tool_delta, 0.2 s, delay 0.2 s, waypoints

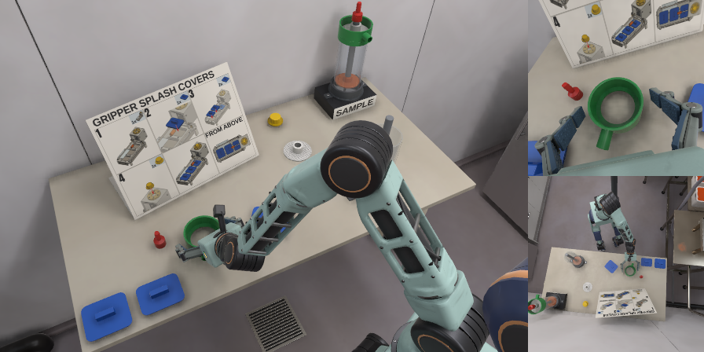R -171 966 636, -43 67 61, 82 0 58, 132. Camera 999, -1 76 65, 100 1 0

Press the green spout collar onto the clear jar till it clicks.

R501499505501501499482
